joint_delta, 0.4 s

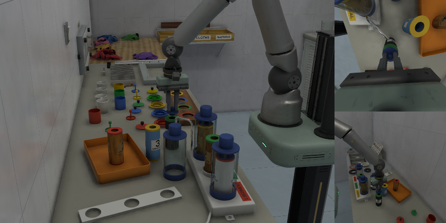R joints -12 17 -22 122 10 43 -111, 444 -53 170, 0 0 -100, 100 9 0, 16. Torso joints 581. Base. Camera 635 1209 660, -12 -92 -37, -99 13 0

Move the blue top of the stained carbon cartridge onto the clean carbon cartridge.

R516534514511521457480492
